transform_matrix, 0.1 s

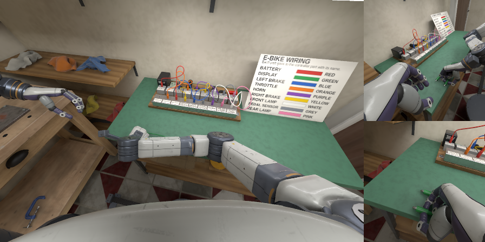R 439 223 -5, 13 41 -90, 95 -30 0, 1, tips 18 35 105, 19 57 107, 6 45 62, -10 43 56, -22 41 51. L 466 406 180, -33 -44 -83, -63 76 -15, 24, tips 15 -28 124, 21 -66 125, 4 -66 125, -12 -67 122, -27 -69 109. Base. Camera 125 -4 538, 61 -3 -79, -5 -100 0
right matrix: 0.275 0.952 0.131 0.439 0.858 -0.305 0.413 0.223 0.434 -0.001 -0.901 -0.005; gripper: 0.001; thumb: 0.018 0.035 0.105; index: 0.019 0.057 0.107; middle: 0.006 0.045 0.062; ring: -0.010 0.043 0.056; little: -0.022 0.041 0.051
left matrix: -0.700 -0.634 -0.330 0.466 -0.479 0.759 -0.442 0.406 0.530 -0.151 -0.834 0.180; gripper: 0.024; thumb: 0.015 -0.028 0.124; index: 0.021 -0.066 0.125; middle: 0.004 -0.066 0.125; ring: -0.012 -0.067 0.122; little: -0.027 -0.069 0.109
base: 0.000 0.000 0.000

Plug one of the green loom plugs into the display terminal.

right matrix: 0.275 0.952 0.131 0.439 0.858 -0.305 0.414 0.223 0.434 -0.001 -0.901 0.008; gripper: 0.000; thumb: 0.018 0.041 0.102; index: 0.020 0.051 0.104; middle: 0.006 0.045 0.063; little: -0.022 0.042 0.050
left matrix: -0.700 -0.634 -0.330 0.466 -0.479 0.759 -0.442 0.407 0.530 -0.151 -0.834 0.180; gripper: 0.023
